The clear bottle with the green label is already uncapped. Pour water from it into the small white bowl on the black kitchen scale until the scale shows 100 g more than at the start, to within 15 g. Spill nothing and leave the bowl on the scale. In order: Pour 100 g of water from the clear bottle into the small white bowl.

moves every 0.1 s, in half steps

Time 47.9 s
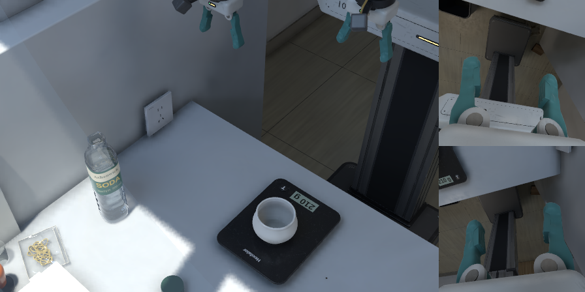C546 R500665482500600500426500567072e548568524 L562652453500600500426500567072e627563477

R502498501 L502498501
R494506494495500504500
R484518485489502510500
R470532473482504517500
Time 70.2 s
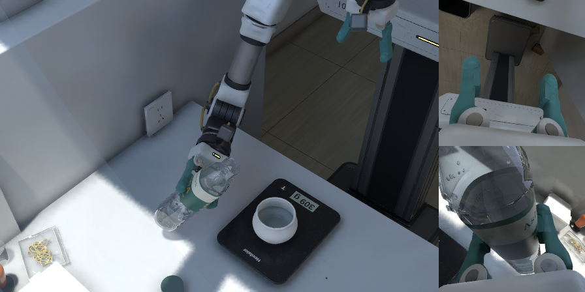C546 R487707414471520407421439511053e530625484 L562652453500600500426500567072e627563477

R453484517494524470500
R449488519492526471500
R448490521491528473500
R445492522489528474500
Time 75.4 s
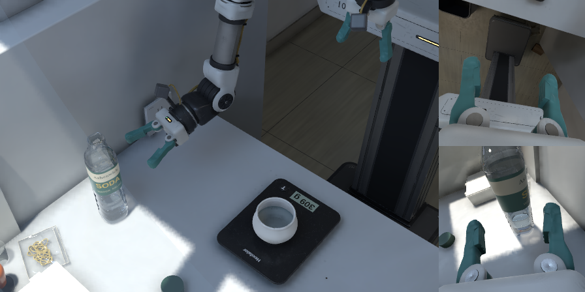C546 R456707444422526443441500581072e519621495 L562652453500600500426500567072e627563477

hold
hold
hold
hold
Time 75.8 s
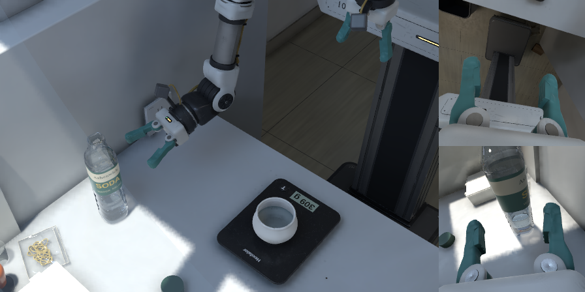C546 R456707444422526443441500581072e519621495 L562652453500600500426500567072e627563477

done
